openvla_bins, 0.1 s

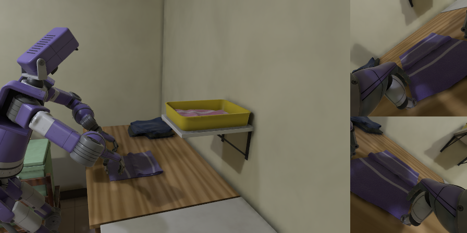R -318 285 1331, -4 95 30, 93 -7 35, 40, tips 15 19 125, 21 75 125, 4 74 125, -13 75 122. L -397 215 1541, -4 95 30, -94 7 -34, 40, tips 15 -19 125, 21 -75 126, 4 -75 125, -13 -75 122. Base. Camera 731, 4 -95 -30

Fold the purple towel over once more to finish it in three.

127 132 129 128 128 128 106 128 128 128 128 128 128 128 128 128 128 128 128 128 132 129 128 129 128 108 128 128 128 128 128 128 128 128 128 128 128 128 128 128 128
